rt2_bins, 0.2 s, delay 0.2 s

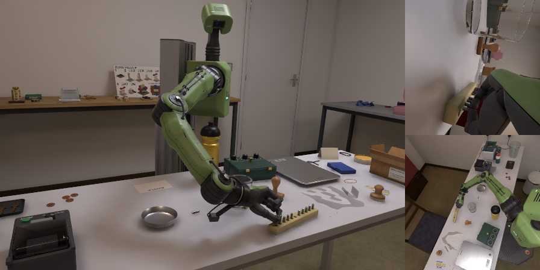R 416 -545 779, 88 -5 -47, 7 100 2, 0, tips 18 37 106, 19 53 108, 7 44 67, -10 42 60. Base. Camera 403 -1352 1196, -27 93 -24, 96 28 4

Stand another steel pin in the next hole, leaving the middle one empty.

0 128 128 127 128 128 127 254 128 128 128 128 128 128 128 128 128 128 128 128 128 128 128
